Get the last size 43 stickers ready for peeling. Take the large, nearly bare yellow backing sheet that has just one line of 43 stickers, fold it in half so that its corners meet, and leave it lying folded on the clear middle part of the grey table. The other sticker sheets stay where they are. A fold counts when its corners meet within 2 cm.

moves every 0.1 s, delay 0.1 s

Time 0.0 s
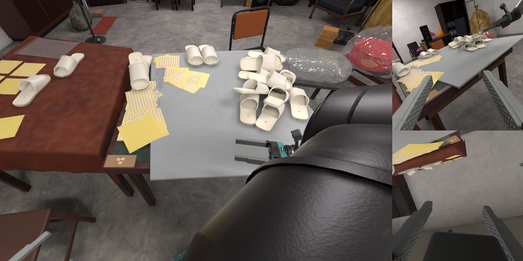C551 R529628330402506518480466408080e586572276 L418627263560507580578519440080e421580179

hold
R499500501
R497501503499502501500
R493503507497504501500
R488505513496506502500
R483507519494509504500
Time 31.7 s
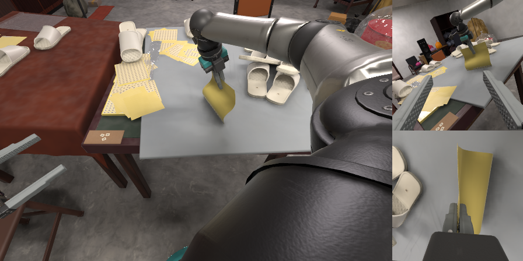C551 R521609384535592516416538461002e551543331 L423582300565500576572529438080e410575192

R508512504507500484500
R507512503507500485500
R507513503507500485500
R507515503506500485500
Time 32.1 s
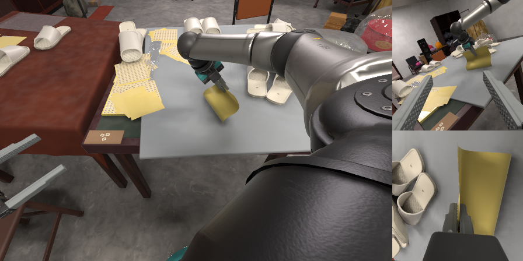C551 R524613386555580526428560467002e544548331 L423582300565500576572529438080e410575193

R507517503506500485500
R506518502507500486500
R505515502506500488500
R503509501503500493500
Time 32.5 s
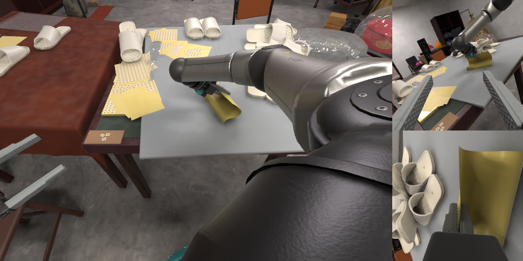C551 R527621387571563533443578474002e534555330 L423582300565500576572529438080e410575192

hold
hold
hold
hold
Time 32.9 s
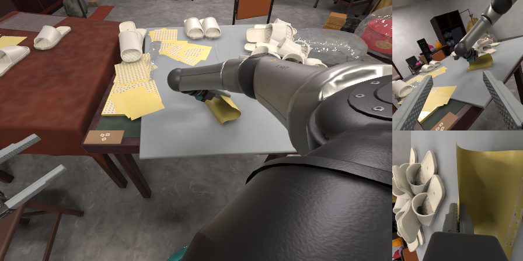C551 R528623388574557534448582476002e530557329 L423582300565500576572529438080e410575193

hold
hold
hold
hold
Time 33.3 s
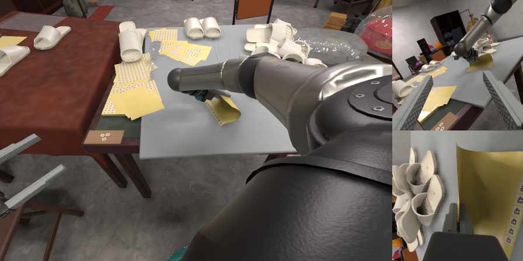C551 R528623388574557534448582476002e530557329 L423582300565500576572529438080e410575193

hold
hold
hold
hold
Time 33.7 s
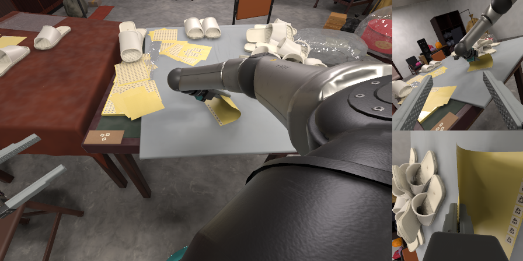C551 R528623388574557534448582476002e530557329 L423582300565500576572529438080e410575193

hold
hold
hold
hold
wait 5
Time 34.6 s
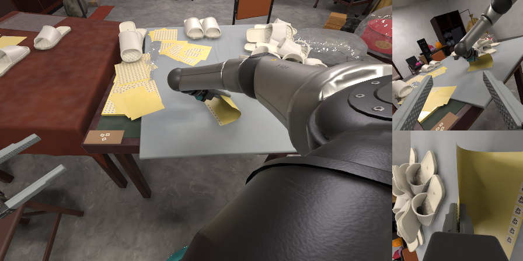C551 R528623388574557534448582476002e530557329 L423582300565500576572529438080e410575193

hold
hold
hold
hold
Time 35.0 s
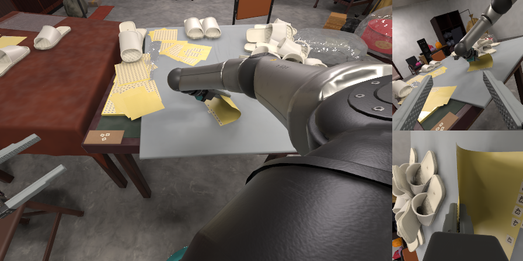C551 R528623388574557534448582476002e530557329 L423582300565500576572529438080e410575193

hold
R498502499501499497500
R497504499502497495500
R497506499503498495500
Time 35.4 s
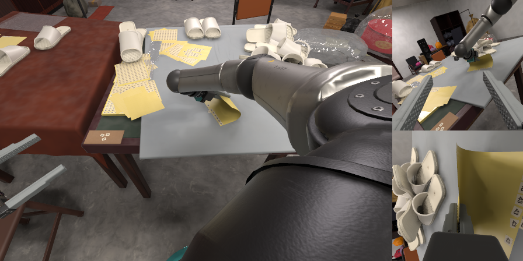C551 R527623387575555536450583476002e529558329 L423582300565500576572529438080e410575193

R498507498503500495500
R497508498502500495500
R498508499501500497500
R499507500501500498500
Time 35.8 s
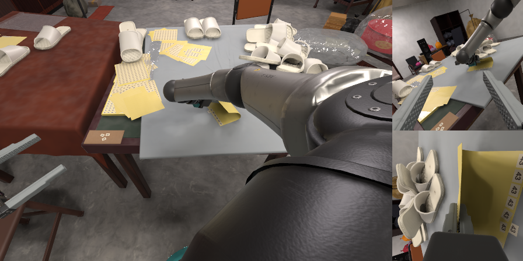C551 R526627387579548538457588479002e524561327 L423582300565500576572529438080e410575193

R500506500
R499505499
R500504500
hold
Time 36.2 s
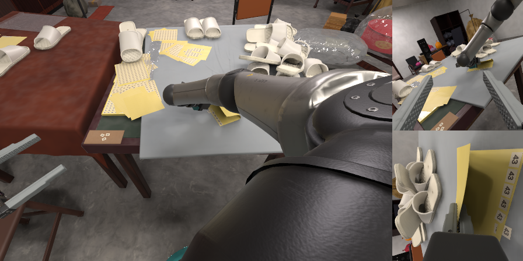C551 R526629387579547539458588480002e520563325 L423582300565500576572529438080e410575193

hold
hold
hold
hold
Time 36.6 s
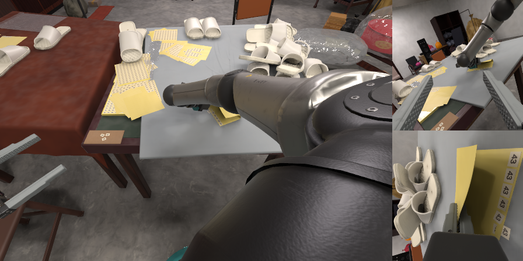C551 R526629387579547539458588479002e520564325 L423582300565500576572529438080e410575193

hold
hold
R499501500
R499502499500499499500
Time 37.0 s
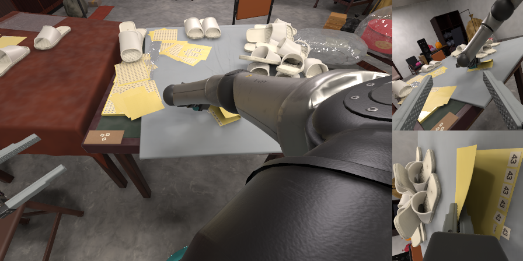C551 R526629387579547539458588479002e520564325 L423582300565500576572529438080e410575193

R497502498
R496501498
R496500498
R496499498
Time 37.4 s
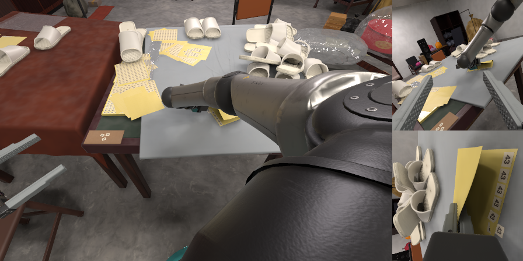C551 R525630386579547539458589479002e519564324 L423582300565500576572529438080e410575193

R496499498499500503500
R497499499498500506500
R500499500496501510500
R500499500494501513510
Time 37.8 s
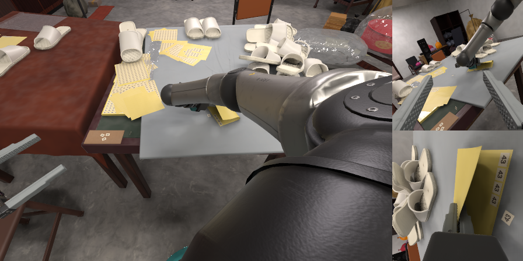C551 R523630385576552538453585477002e521563325 L423582300565500576572529438080e410575193

R499500500492500515505e527484509
R498501500492500515503
R498500500493500515497
R498501499493500516509
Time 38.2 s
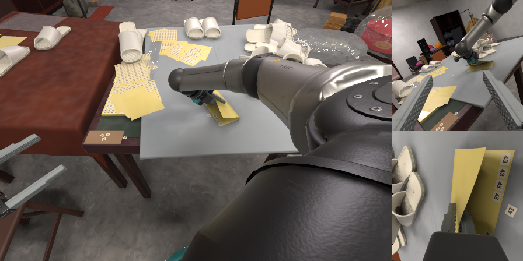C551 R523630385563571531436570468009e532557329 L423582300565500576572529438080e410575193

R499501499492500516500
R498501499492500515516
R496501499493500515500
R495501498493500516512
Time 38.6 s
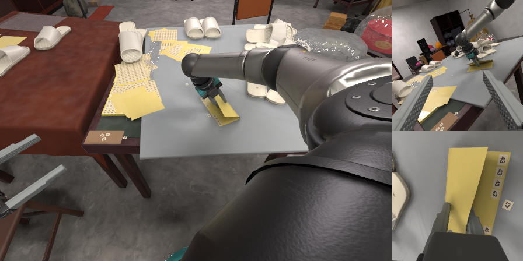C551 R522630385544587521422549461023e542553330 L423582300565500576572529438080e410575193

R495501498493500516500
R494500497493500515517
R493499497493500513500
R493499497494500512518
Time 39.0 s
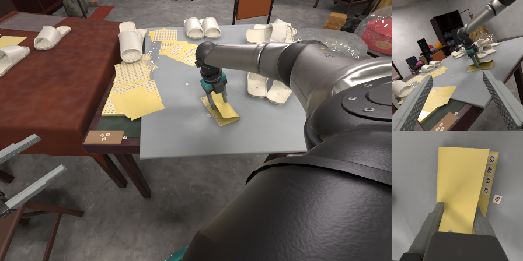C551 R520630383523597511413526457047e549551329 L423582300565500576572529438080e410575193

R493500497495500512500
R494499497495500511513
R494499497495500509500
R494500498496500508500
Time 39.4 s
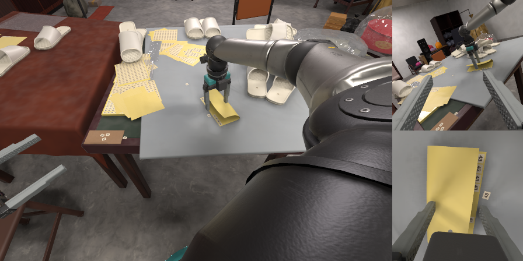C551 R517630382506600503411507456070e552550328 L423582300565500576572529438080e410575193

R496501498497500508500
R498502498497500507500
R498504499
R497505499
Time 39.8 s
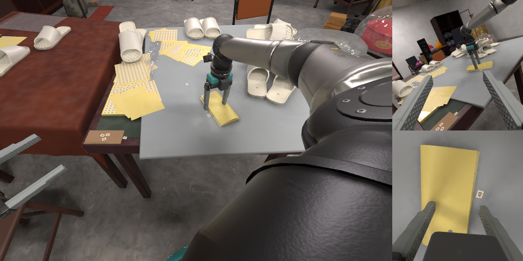C551 R515630381496600498410495456070e553551328 L423582300565500576572529438080e410575193

R497505498
R497505498
hold
hold
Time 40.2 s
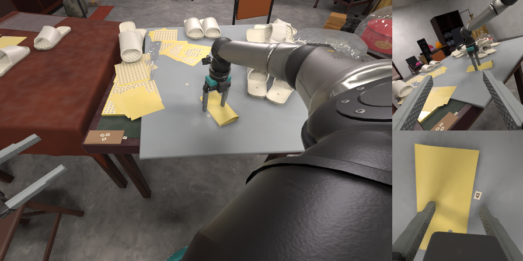C551 R514633381496600498410495456070e552552328 L423582300565500576572529438080e410575193

hold
hold
hold
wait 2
R500497502497506504496
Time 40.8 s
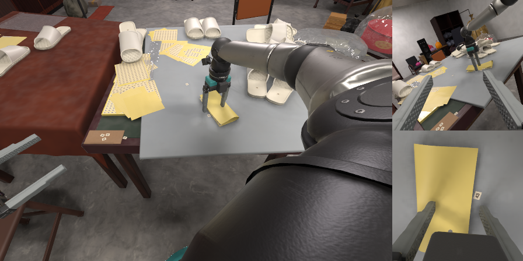C551 R514633381496600498410495456070e552552328 L423582300565500576572529438080e410575193

R501495505494512508487
R502496506494515508500
R502498506495516506488
R503499506496517502500
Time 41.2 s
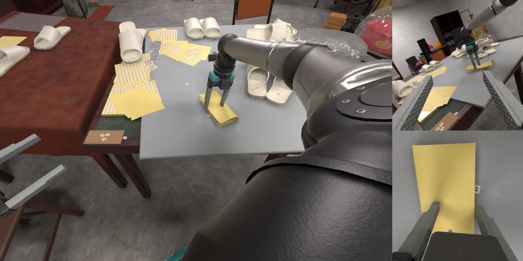C552 R514631382487599493406485470057e551552328 L423582300565500576572529438080e410575192

R504500505497518500494
R505500504497518499500
R505500504497518499500
R502499503497518498500
